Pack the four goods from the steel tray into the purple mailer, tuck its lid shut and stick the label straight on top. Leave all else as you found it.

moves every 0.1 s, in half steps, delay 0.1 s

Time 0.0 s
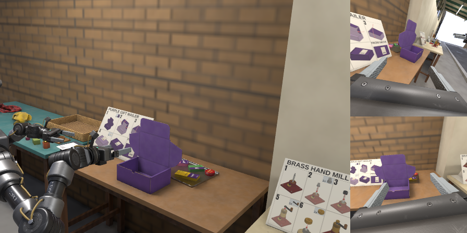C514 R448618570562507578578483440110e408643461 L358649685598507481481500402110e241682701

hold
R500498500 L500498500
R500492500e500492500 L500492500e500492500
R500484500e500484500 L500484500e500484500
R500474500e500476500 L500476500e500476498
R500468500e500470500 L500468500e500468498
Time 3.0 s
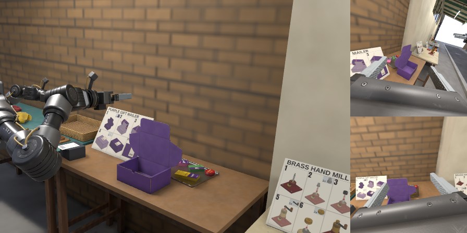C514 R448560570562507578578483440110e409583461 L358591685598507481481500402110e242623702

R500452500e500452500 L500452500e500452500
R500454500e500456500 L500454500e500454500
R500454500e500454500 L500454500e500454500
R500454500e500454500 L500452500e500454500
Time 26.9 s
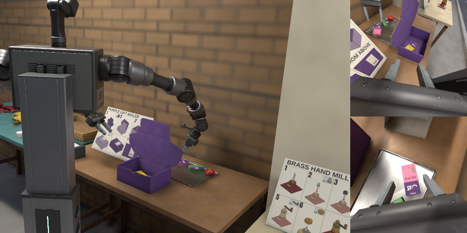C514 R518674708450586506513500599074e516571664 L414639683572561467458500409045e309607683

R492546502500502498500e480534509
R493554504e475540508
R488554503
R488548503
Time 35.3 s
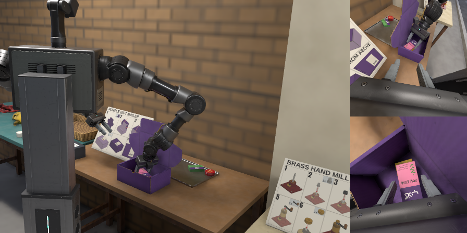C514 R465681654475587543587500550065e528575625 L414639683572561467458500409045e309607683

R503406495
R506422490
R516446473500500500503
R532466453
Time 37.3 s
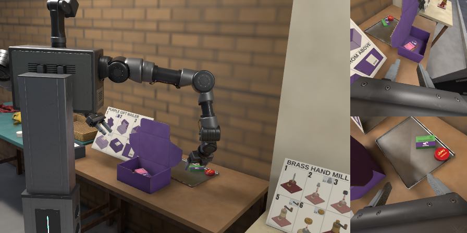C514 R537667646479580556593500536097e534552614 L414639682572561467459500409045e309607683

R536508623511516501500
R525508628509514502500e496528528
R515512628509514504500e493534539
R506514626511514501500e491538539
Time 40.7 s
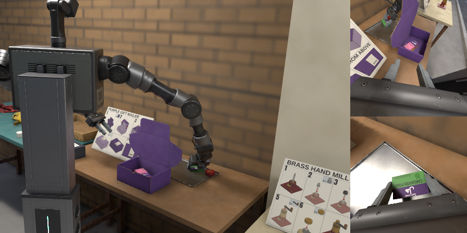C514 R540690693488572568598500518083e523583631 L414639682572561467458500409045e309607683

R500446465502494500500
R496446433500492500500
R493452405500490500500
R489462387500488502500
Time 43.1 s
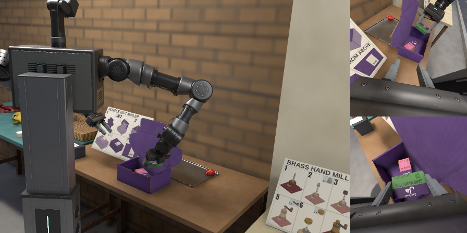C514 R475661640468572562589499546083e532564613 L414639682572561467458500409045e309607683

R446514573
R465512550
R481508525
hold
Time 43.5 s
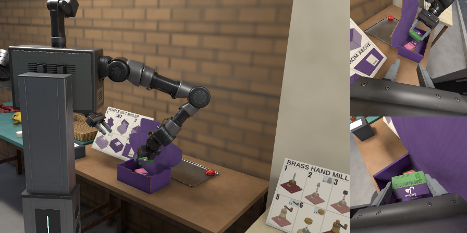C514 R465664653468572561588500547083e530570616 L414639683572561467458500409045e309607683

hold
hold
R500514502
R501530504
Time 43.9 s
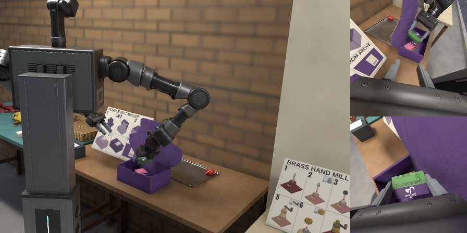C514 R465665653468572561588500547083e530570616 L414639682572561467458500409045e309607683

R501552504e486540512
R500562500
R500558500
R500546498
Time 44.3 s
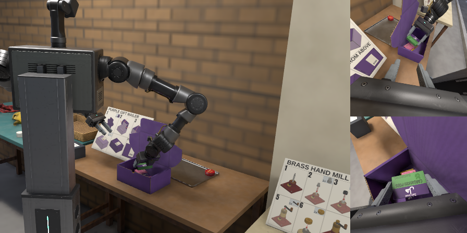C514 R465675654467572562588500547083e527578617 L414639683572561467459500409045e309607683

R500534500
R500526498
R500514500
R500506498
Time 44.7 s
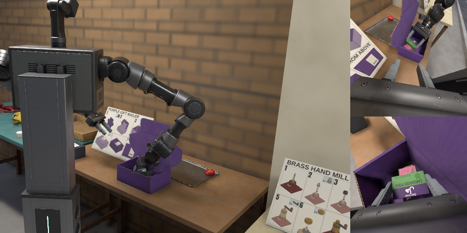C514 R465680654468572562588500547083e525582617 L414639683572561467458500409045e309607684

hold
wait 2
R500500500500500500515
hold
hold
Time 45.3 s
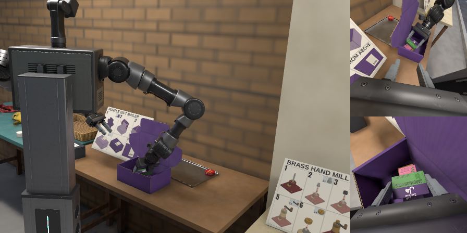C514 R465681654468572562588500547085e525582617 L414639683572561467458500409045e309607684

hold
hold
hold
R500490500
R500472500
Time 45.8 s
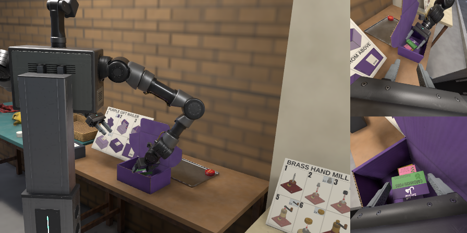C514 R465680654468572562588500547098e525582617 L414639682572561467458500409045e309607684

R500448500
R500426498
R504424491500500502500
R508440484
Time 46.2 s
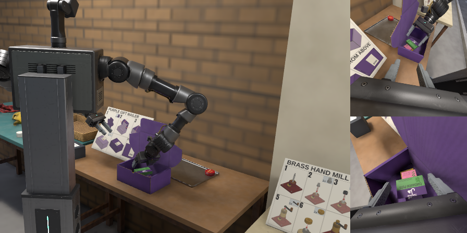C514 R465668653468572561589500547098e529573616 L414639683572561467458500409045e309607684

R520464464500500502497
R533480440
R547488416500500500496
R560492407
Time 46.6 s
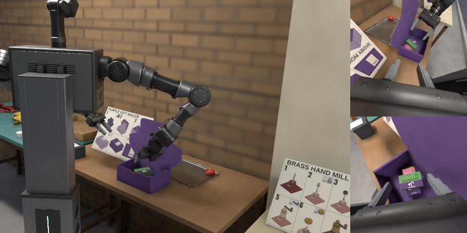C514 R471663643467572561589500546094e531566613 L414639683572561467458500409045e309607684

R572498406
R584500415
R596502431500500500495
R604504448
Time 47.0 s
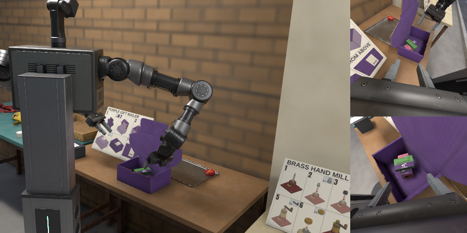C514 R486663627467572561588501547089e532562609 L414639682572561467458500409045e309607683

R613506466500504500500
R618506485500510500500
R621504507500518498497
R619504524500524498500
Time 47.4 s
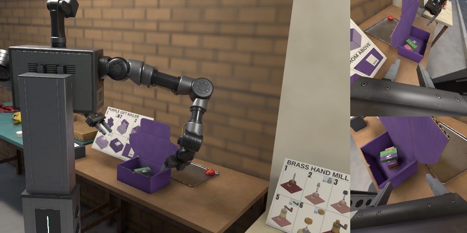C514 R509664623470572563591501542086e532560608 L414639682572561467458500409045e309607683

R617504541500530498500
R614504554501532498500
R607506566501532498496
R603506576500532498500
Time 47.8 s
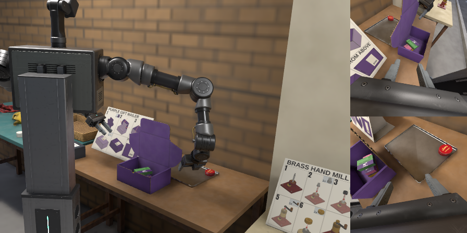C514 R530664632483572567597501524082e533559609 L414639682572561467458500409045e309607683

R595506584500532500500
R588506590500532500500
R579508596500532498500
R572510602500532498500
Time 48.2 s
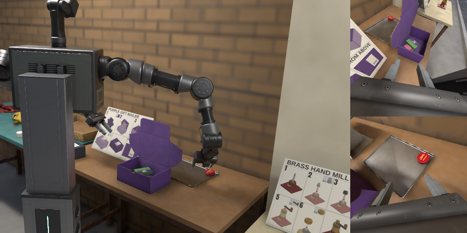C514 R547666649497572570600501504082e533558612 L414639682572561467459500409045e309607683

R560514603500532498497
R550522601500530498500
R534526586498526499500e496520528
R519526561498518500500
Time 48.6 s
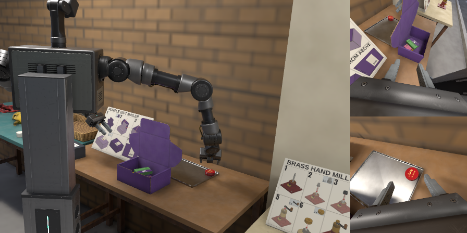C514 R557670668511572569599501484079e533560616 L414639683572561467459500409045e309607683

R509520535500512500500
R503514514
hold
hold
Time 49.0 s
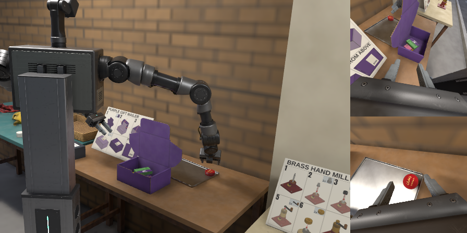C514 R559673673514572568598501479079e532563618 L414639683572561467458500409045e309607683

R498500500
hold
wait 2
R501514504
R502530510
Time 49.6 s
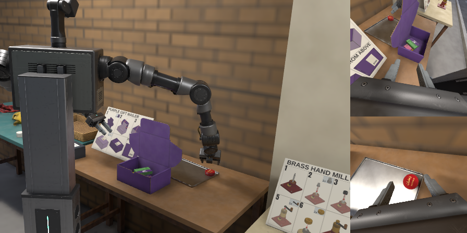C514 R559673673514572568598501479079e532564619 L414639683572561467458500409045e309607683

R502548516500502498500
R504556517
R505554519
R504548517
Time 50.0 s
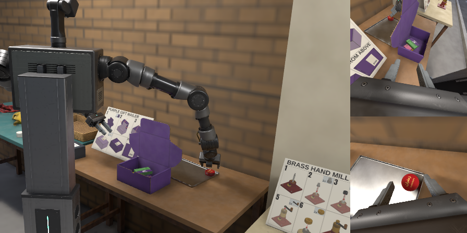C514 R559682676515572568598500478079e528575621 L414639683572561467459500409045e309607683

R504538516
R501532512
R501518506
hold
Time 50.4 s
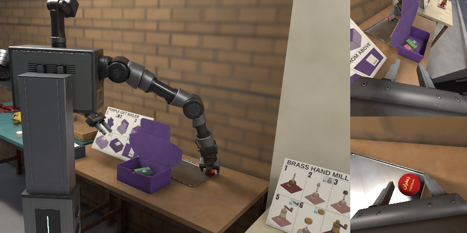C514 R560689679516572568598499478078e525583622 L414639682572561467458500409045e309607683

R498510500499500502471
L504500501500500502500
hold
L502500501
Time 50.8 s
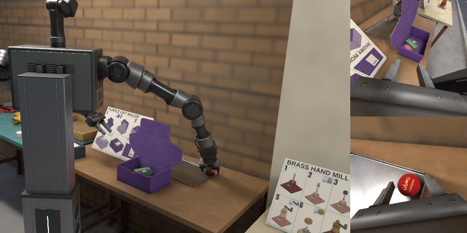C514 R561689679516572568598499478064e525583622 L414639682572561467459500409045e309607684

hold
hold
R494508499499500502492 L500500500
hold
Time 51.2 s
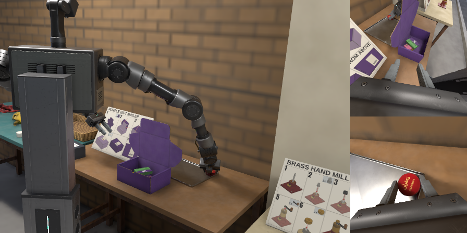C514 R561689679517572568598498478056e525583622 L414639682572562467458500409045e309607684

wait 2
R491488498499498504500
R489468490499494504500
R483452465500486502500
R476448434500478500500
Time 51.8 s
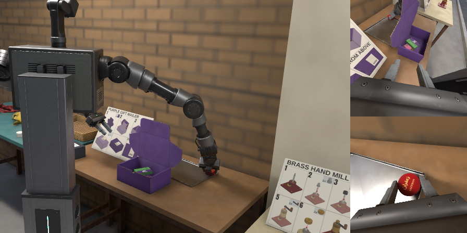C514 R560686678514572568598500480056e528577621 L414639683572562467459500409045e309607684

R460454405500474500500
R449462391500470502500
R437472388500468502500
R432476389500468502500
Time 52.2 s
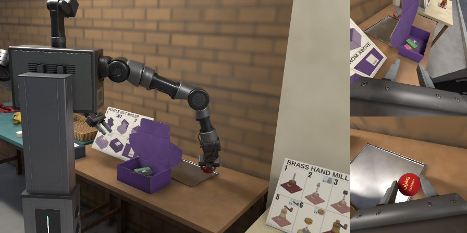C514 R552678660502572569600500497056e531568614 L414639682572562467458500409045e309607684

R425476397502468500500
R418474401502468500500
R408472409500468500500
R398470414500468502500
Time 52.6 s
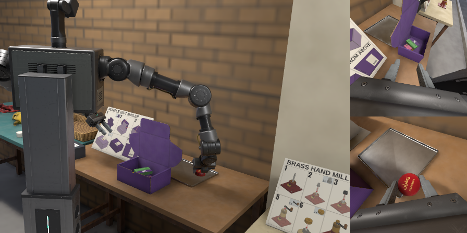C514 R538673641488572568598499518056e531565609 L414639682572562467458500409045e309607684

R394470427500468502500
R386468437500468502500
R380466455500470502500
R374466471500474502500
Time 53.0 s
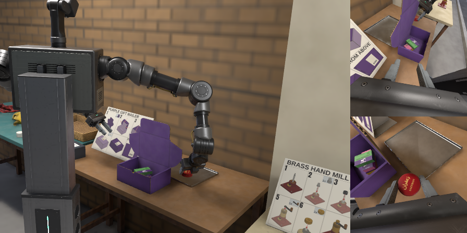C514 R517667627475572564593499537056e532561608 L414639682572562467458500409045e309607684

R373468496500484502500
R376470514
R379474536
R383480553500498500500
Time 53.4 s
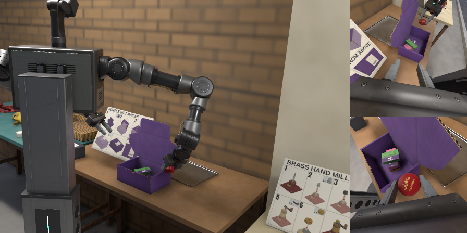C514 R494662626469572562589499545056e533559609 L414639682572562467458500409045e309607684

R394488571e498516517
R403496584e495528522
R417508590
R428516592
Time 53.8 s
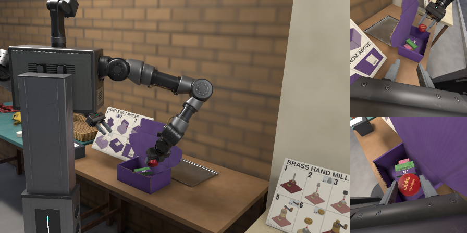C514 R474660640469572562589499546056e532564613 L414639682572562467458500409045e309607684

R446520575
R466518554
R482512529
hold
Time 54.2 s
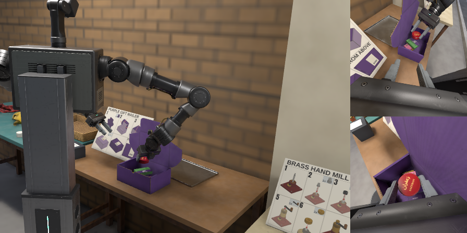C514 R465664653468572561589500546056e530570616 L414639683572562467458500409045e309607684

hold
hold
R501516498500500502500
R501532496
